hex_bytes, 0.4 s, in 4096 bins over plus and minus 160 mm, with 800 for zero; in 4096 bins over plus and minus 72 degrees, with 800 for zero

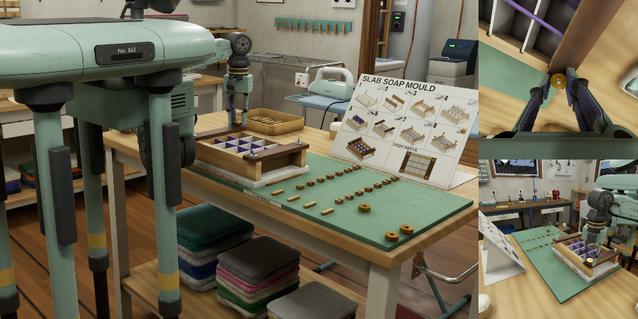R 1 392 1650, 0 100 1, -95 0 33, 27. Base. Camera 1354, 0 31 95, 100 -1 0

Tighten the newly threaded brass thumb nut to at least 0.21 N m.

8008058017F8806805AA0800800800
